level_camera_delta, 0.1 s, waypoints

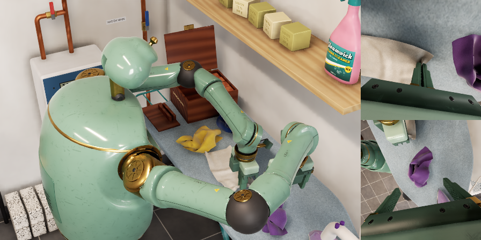R 274 987 1059, -7 98 19, 95 1 32, 110. L 186 1122 1225, -1 100 4, 29 4 -96, 3. Base. Camera 2016, -1 58 82, 100 1 0

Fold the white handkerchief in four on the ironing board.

R499500500500500500500 L500494502500500500501 B500500500
